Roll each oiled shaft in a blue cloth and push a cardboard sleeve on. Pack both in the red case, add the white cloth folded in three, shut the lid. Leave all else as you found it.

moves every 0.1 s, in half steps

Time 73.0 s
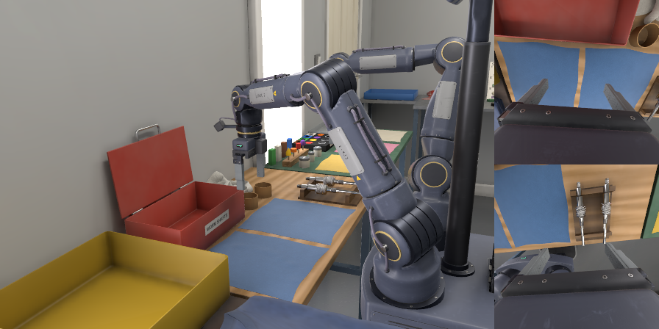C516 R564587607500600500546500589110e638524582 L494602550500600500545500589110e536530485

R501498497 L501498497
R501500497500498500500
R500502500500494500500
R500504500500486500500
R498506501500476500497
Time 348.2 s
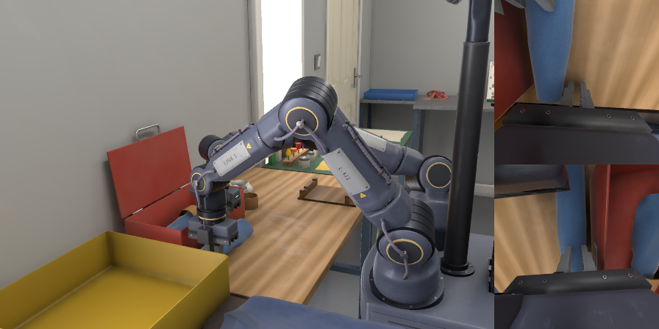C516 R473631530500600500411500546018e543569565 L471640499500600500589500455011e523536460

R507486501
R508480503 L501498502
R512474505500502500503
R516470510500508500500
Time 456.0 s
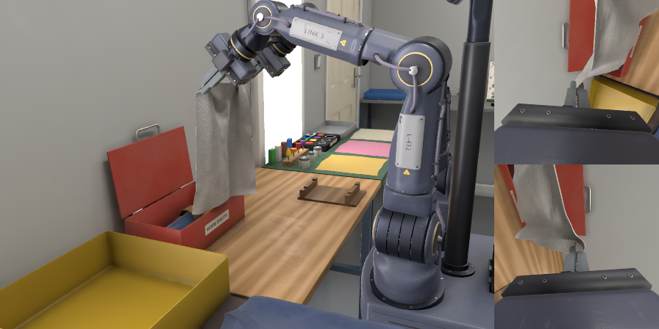C516 R490534561432564535443423528002e602526528 L468534518432564535558576471002e573519461

hold
hold
hold
hold
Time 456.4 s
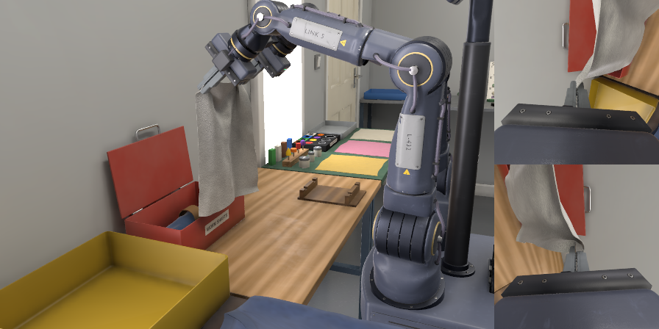C516 R490534561432564535443423528002e602526528 L468534518432564535558576471002e573519461

R504498503 L505498504
hold
hold
hold
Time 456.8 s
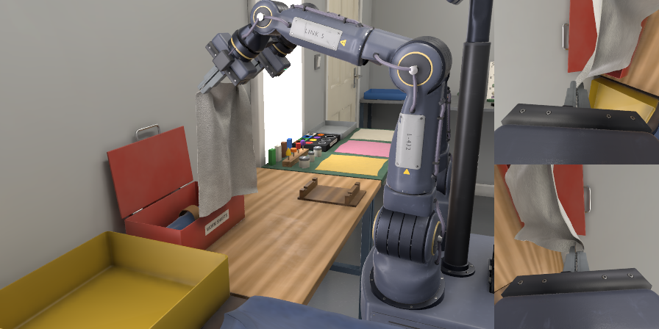C516 R490534562432564535443423528002e602526528 L468534518432565534558576471002e573519461

hold
hold
hold
hold
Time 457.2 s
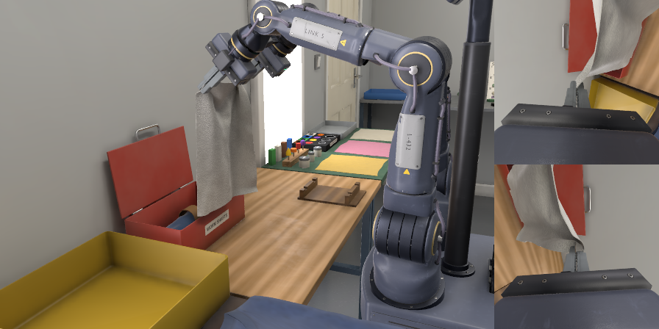C516 R490534562432564535443423528002e602526528 L468534518432564535558576471002e573519461

hold
hold
hold
hold
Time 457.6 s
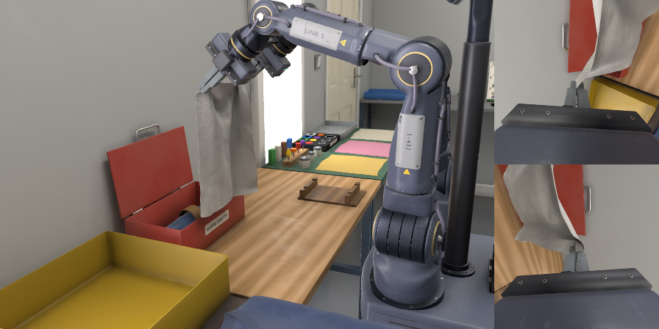C516 R490534562432564535443423528002e602526528 L468534518432565535558576471002e573519461

hold
hold
hold
hold
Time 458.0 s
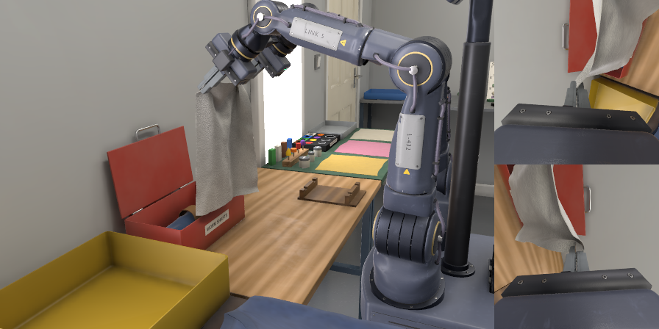C516 R490534562432564535443423528002e602526528 L468534518432564535558576471002e573519461

hold
hold
hold
hold
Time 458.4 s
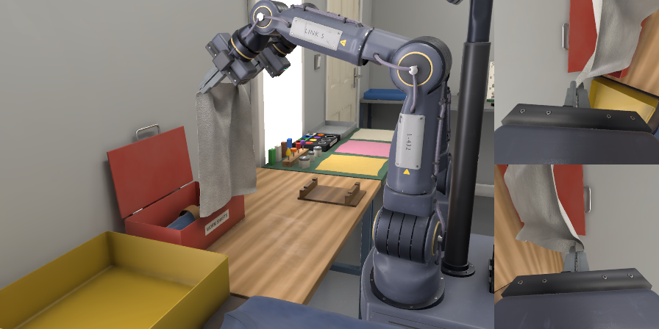C516 R490534562432564535443423528002e602526528 L468534518432564535558576471002e573519461

hold
hold
hold
hold
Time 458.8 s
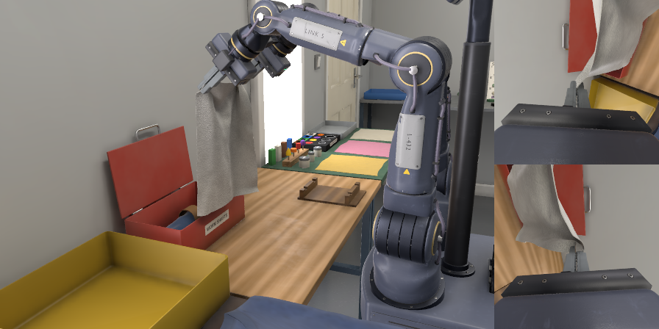C516 R490534562432564535443423528002e602526528 L468534518432564535558576471002e573519461

hold
hold
hold
hold
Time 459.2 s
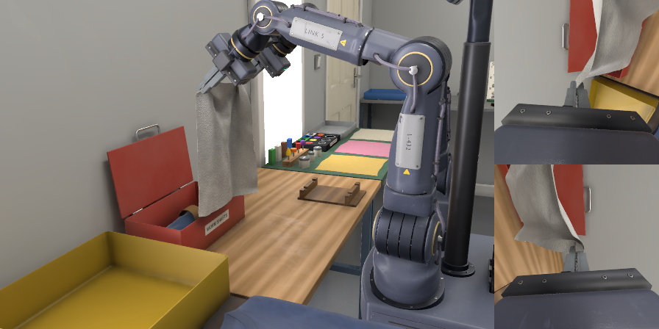C516 R490534562432564535443423528002e602526528 L468534518432564535558576471002e573519461

hold
hold
hold
hold
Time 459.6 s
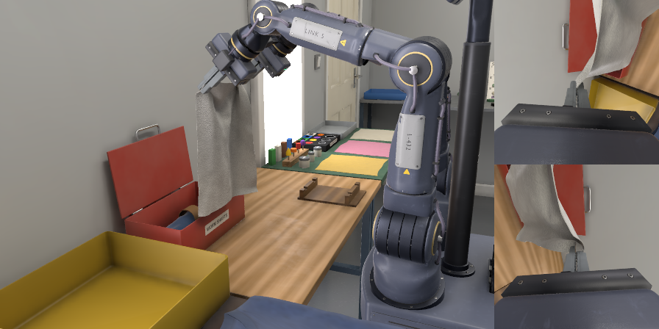C516 R490534562432564535443423528002e602526528 L468534518432564535558576471002e573519461

hold
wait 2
R507500501500498500500 L510500502500502500500
R514502502498494501500 L515504503501504502500
R523506506499490503500 L523506506501508502500
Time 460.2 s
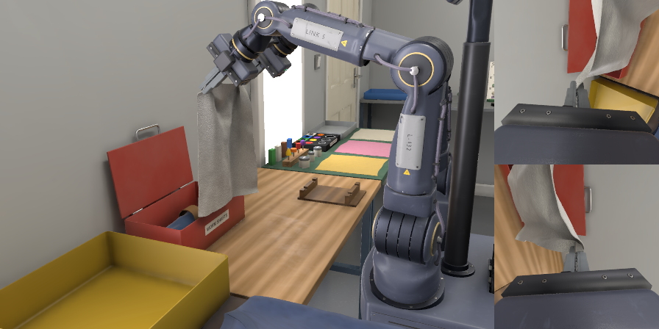C516 R491535562431564534442423528002e604526529 L469534519432564536557577470002e574519460

R531510508499486503500 L531508508503512501500
R535512511497484504500 L535512511504514500500
R538512512497482504500 L539516514504514500500
R540514513498480505500 L541516514504516503500
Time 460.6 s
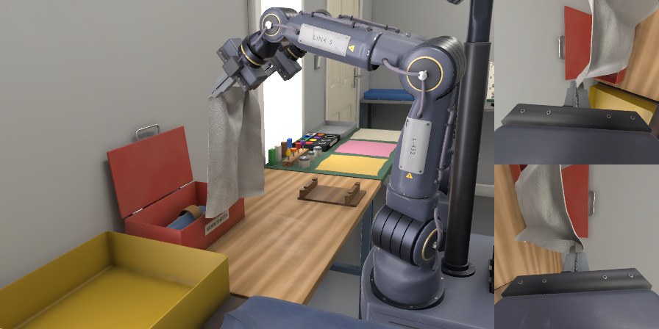C516 R497537564426563525441422522002e615522535 L476537521436563543554578468002e577520453

R544516511498480505500 L546516514504516503500
R544518511498480505500 L545516513505516502500
R542516512499480503500 L544516511505516502500
R542516512497478504500 L545516513505518502500
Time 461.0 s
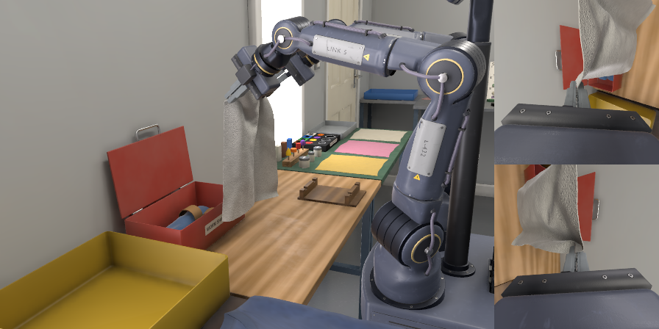C516 R506541566421560513442420514002e629520547 L485541524440560553549580464002e583521450

R542514512498478505500 L543514514504516500500
R544516511498478505500 L543516514504516500500
R541518510499480503500 L542516512505516502500
R540518508499480503500 L542516512505516502500
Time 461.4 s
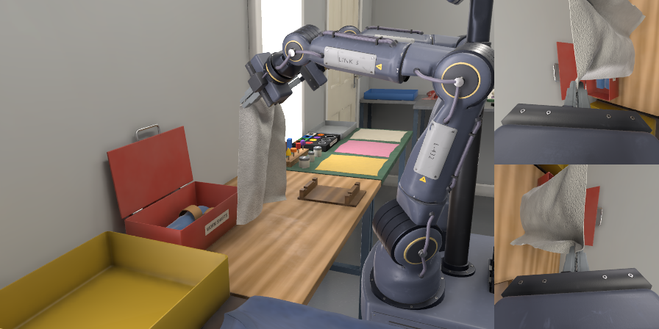C516 R515545569418558499443418507002e640521562 L493544527446557562544582462002e588523447

R539516506497480504500 L542516512504516500500
R540516508497480504500 L542514512505516502500
R542516512498480505500 L542516512505518502500
R544516511500480504500 L544516511505518502500
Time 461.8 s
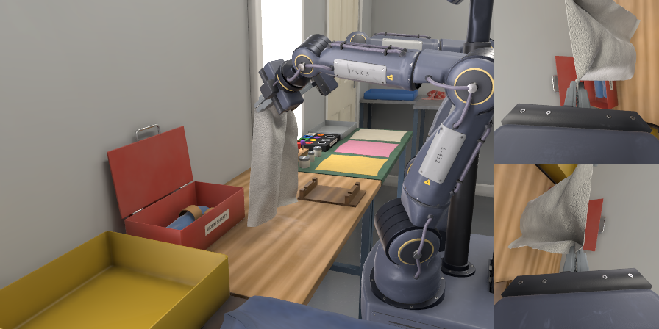C516 R523548571417555486445417500002e648524564 L502548529454554570538583460002e592525442

R542516512500480504500 L544516511504516500500
R542516512497478504500 L544516511504516503500
R542516512497478504500 L542516512504516503500
R538512512497480504500 L536514513504516500500e507506487
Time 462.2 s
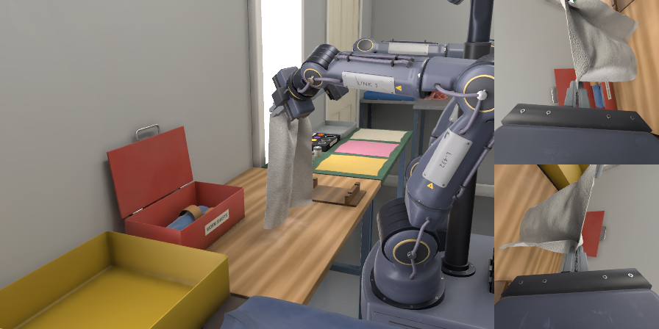C516 R532552573419552473448415493002e653526565 L511551532462552577532585459002e594527438

R529508512499484503500 L527510513504514500500e500502491
R513500516501488502500 L512502514502510499500
R495492516500492500500 L495492516
R477484521501494497500 L475482517497502499500
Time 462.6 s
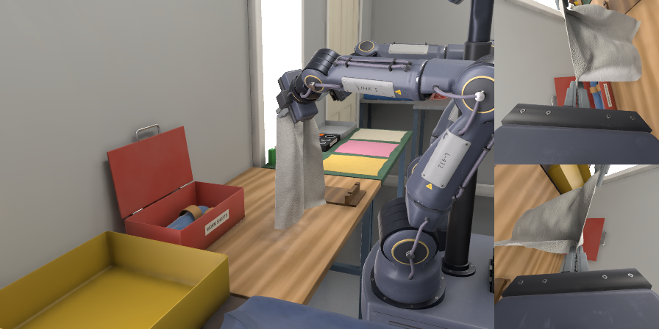C516 R535552576421550465450414489002e653526567 L514552535468550580530586458002e592527437

R466476522500498496500 L465476519497500499500
R460472523500500496500 L458472520496498497500
R457470522501500497500 L458472520496496497500
R457472522503500496500 L457470520496496500500
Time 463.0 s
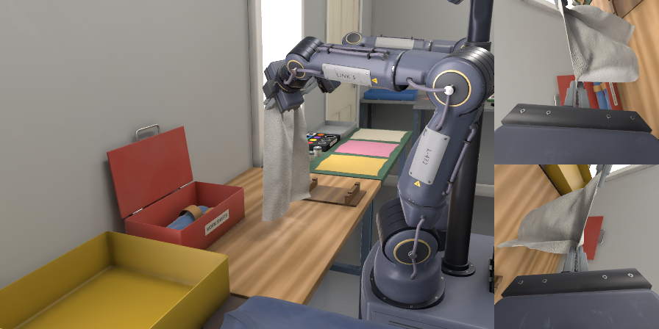C516 R527547581423553464448416488002e644524574 L506547539468553578532584456002e582524440

R458470524 L457470520496498500500
R460470523501502497500 L458472520497498499500
R461472520500500496500 L461472520496498497500
R463472519500500496500 L462472518496498497500
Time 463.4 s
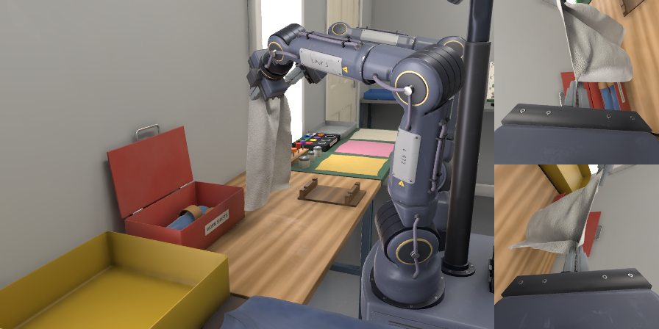C516 R518541586425556465445418487002e635524582 L497541544467556576534582454002e567523442

R463474519501500497500 L461474516497496499500
R462474513502504499500 L459474512498494501500
R457474509502508499500 L456474507496490502500
R455478501502514499500 L453478497497486504500
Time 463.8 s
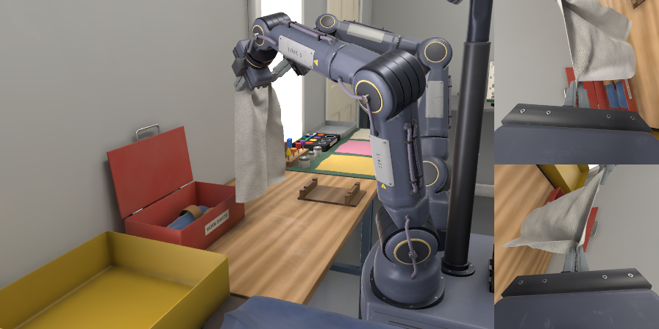C516 R509536589425558467443419488002e625525589 L487536547464558573536581454002e553525444

R452482494503520501500 L451482489498484505500
R450482486505524504500 L448482482498480505500
R448482482505526504500 L445482477498478505500
R448484482505526504500 L445484477498476505500
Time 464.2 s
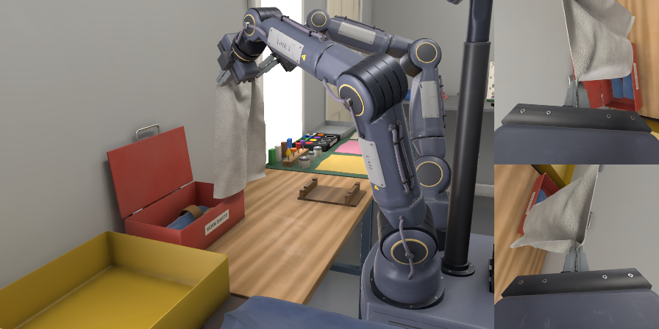C516 R499533587421557479442418494002e618525590 L477533544454558567539581457002e548526446

R450484483505526504500 L447486476499476507500
R450484483505526504500 L448484478497478508500
R453484484504524503500 L450484479497480506500
R454488486504524503500 L451488480498480505500
